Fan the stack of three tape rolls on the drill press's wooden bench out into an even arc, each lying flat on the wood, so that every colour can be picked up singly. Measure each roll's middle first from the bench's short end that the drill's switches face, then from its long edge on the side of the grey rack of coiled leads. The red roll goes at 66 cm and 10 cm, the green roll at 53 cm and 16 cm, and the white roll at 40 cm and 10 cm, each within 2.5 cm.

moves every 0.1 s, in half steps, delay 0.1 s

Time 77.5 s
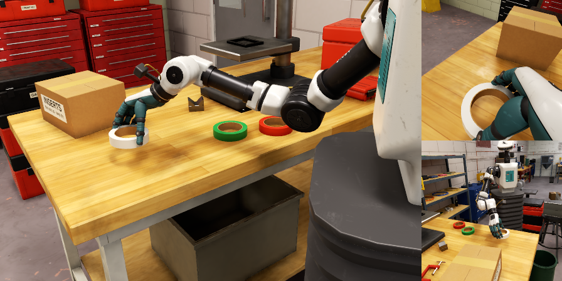C525 R440600485463588471430494572094t515490624i521598625m504600625r487597622l473594607e555579465

R620498511
R620498511500496500500
R619500512
R617506511500496500500
R606524508
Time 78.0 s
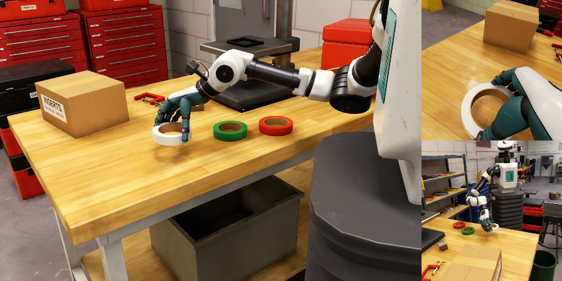C525 R471601488463588470429494570094t514490624i521598625m504600625r487597621l473594607e586572480

R590544506
R558558502
R528558500t500525504m500490500
R507544499
R500526500
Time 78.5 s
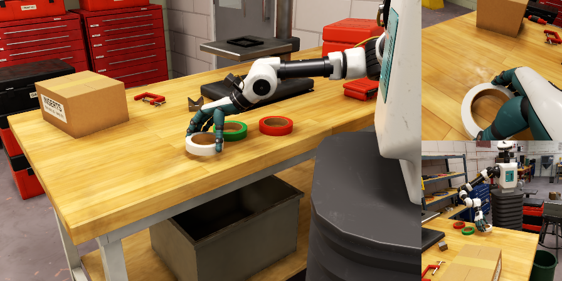C525 R490611489464588469428494569094t514490624i521598625m504600625r487597621l473594607e604559486

R499510499
hold
hold
R499500499500498500500t499518503i499489501m500493500l500499501
R499500499500496500500t500506502i500496501m500497501r500499500l500500501
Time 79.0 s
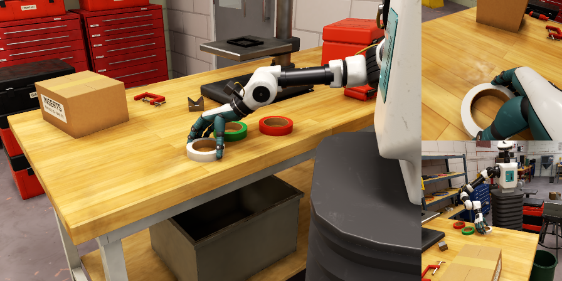C525 R490615489464588469428495569094t515490624i521598625m504600625r487597621l473594607e604562484

Rt500499499i500501500m500501500r500501500l500501500
R500496497t499497498m500504500r500504500l500503499
R501486496t499495497i500502500m500505500r500506500l500506497
R501470496t499488493i500517492m500518492r500524492l500517490
R500446494t501486492i500519491m500513494r500519493l499521486
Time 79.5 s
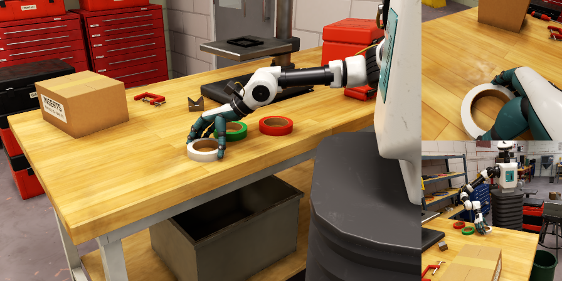C525 R490615489465588468427495568096t516487622i521599625m504603625r487600621l473596607e604562485

R499428487t499493496m500511494r500512495
R493418465t500498499i500506497r500502498l499509493
R488418439
R485430425
R486446426
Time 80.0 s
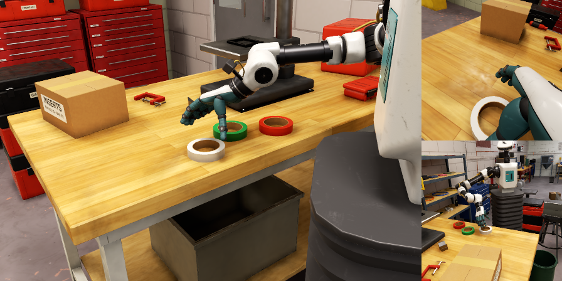C525 R489599484464588468427495568096t515476616i521618617m504618618r487618614l472615594e603549492

R489464441
R493478462
R496488482
hold
hold
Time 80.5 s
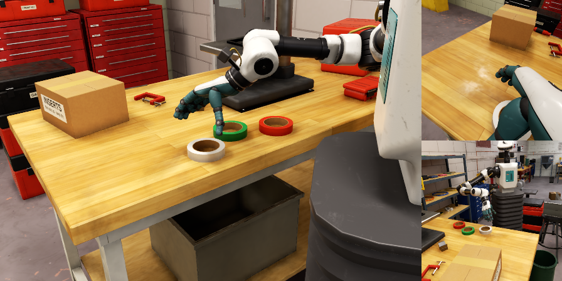C525 R487591472464588468427495568096t515476616i521618617m504618618r487618614l472616594e600553490

hold
R499498496
hold
hold
hold
hold
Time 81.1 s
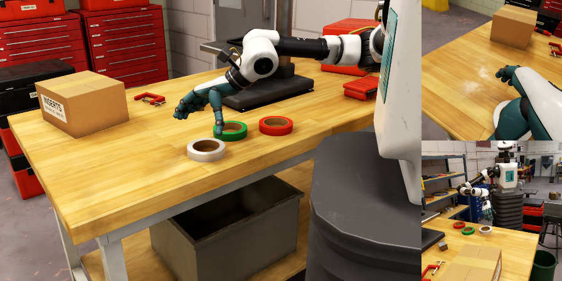C525 R487591472464588468427495568096t515476616i521618617m504618618r487618614l472616594e600554490

hold
hold
hold
hold
hold
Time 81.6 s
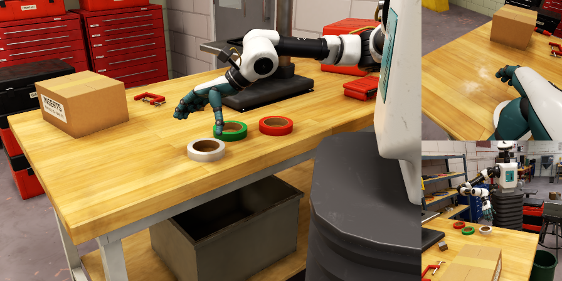C525 R487591472464588468427495568096t515476616i521618617m504618618r487618614l472616594e600554490

done
